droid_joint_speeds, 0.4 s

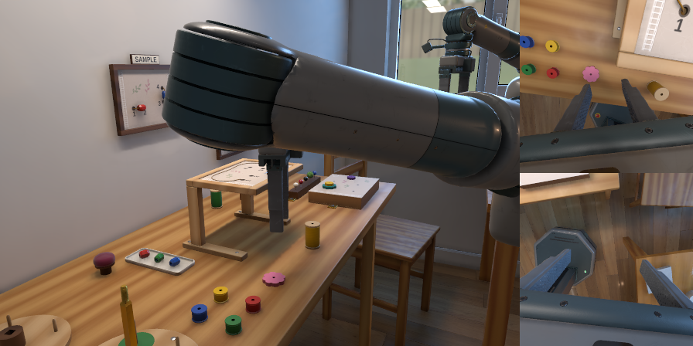R joints 129 68 -89 131 -54 107 -112, 363 -340 247, 0 0 -100, 0 -100 0, 128. L joints 131 70 -119 134 106 -88 94, 411 357 111, 0 0 -100, 56 -83 1, 56. Torso joints 554. Base. Camera -62 858 380, 70 -67 -25, -70 -72 -3

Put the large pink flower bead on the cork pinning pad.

[0.00, 0.00, 0.00, 0.00, 0.00, 0.00, 0.00, 0.00, -0.09, 0.18, -0.04, 0.04, -0.17, -0.01, -0.12, 0.56, 0.000, 0.000, 0.000, 0.000]
